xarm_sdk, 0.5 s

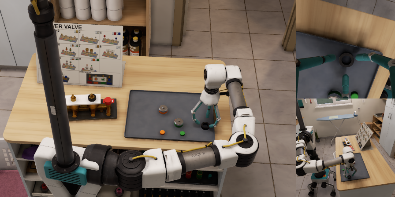R 542 -421 41, -1 1 -100, -99 13 1, 50, tips 0 -31 199, 27 16 199, -27 16 199. Base. Camera -690 -415 1495, 66 14 -74, 21 -98 1
arm.set_servo_cartesian([542.5, -420.7, 40.6, 179.5, 0.4, -97.2])
arm.set_gripper_position(244)
arm.move_thumb(0.0, -31.4, 199.3)
arm.move_index(27.4, 15.7, 199.3)
arm.move_middle(-27.2, 15.7, 199.5)
base.move(0.0, 0.0, 0.0)

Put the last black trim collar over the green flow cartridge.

arm.set_servo_cartesian([542.3, -423.6, 27.3, 179.7, 0.2, -97.3])
arm.set_gripper_position(243)
arm.move_thumb(0.0, -31.4, 199.2)
arm.move_index(26.9, 15.3, 199.3)
arm.move_middle(-27.6, 15.8, 199.5)
base.move(0.1, 0.1, 0.0)
